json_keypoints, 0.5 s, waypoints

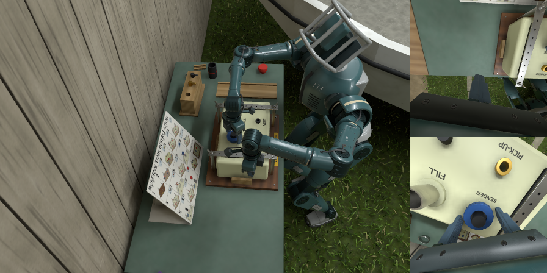R 481 42 172, 0 0 -100, -32 95 0, 73. L 491 331 291, -1 0 -100, -51 -86 0, 0. Base. Camera 761 1151 1593, -8 -62 -78, -97 22 -8
{"right": {"points": [481.1, 41.7, 291.9, 496.2, -2.2, 171.8, 466.6, 86.1, 171.9]}, "left": {"points": [491.2, 330.9, 411.1, 485.4, 322.1, 291.2, 495.7, 339.3, 291.1]}, "base": [0.0, 0.0, 0.000]}

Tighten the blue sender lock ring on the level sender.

{"right": {"points": [481.8, 41.6, 291.4, 496.1, 19.5, 171.3, 467.8, 64.5, 171.4]}, "left": {"points": [491.3, 331.2, 411.0, 485.5, 322.4, 291.0, 495.9, 339.6, 291.0]}, "base": [-0.1, 0.0, 0.000]}
